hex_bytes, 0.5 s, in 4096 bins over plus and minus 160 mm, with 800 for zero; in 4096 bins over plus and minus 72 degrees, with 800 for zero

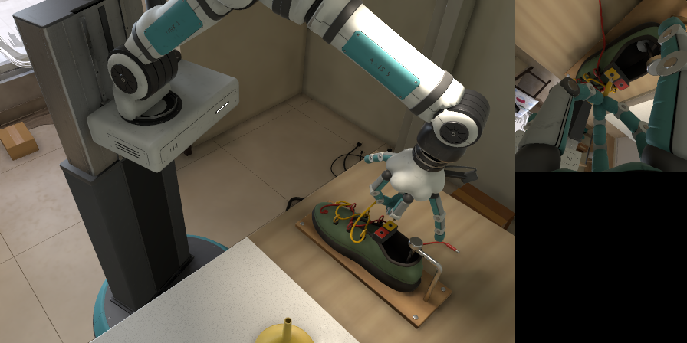R 262 652 595, -18 97 18, -81 -5 -59, 0, tips 0 -9 136, 101 -33 138, 5 5 136, -6 4 136, -102 -33 138. Base. Camera 825, 0 69 73, 100 0 0

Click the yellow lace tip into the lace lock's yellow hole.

80381380E800800800FFF800800800800800800800800800800800800800800800800800800
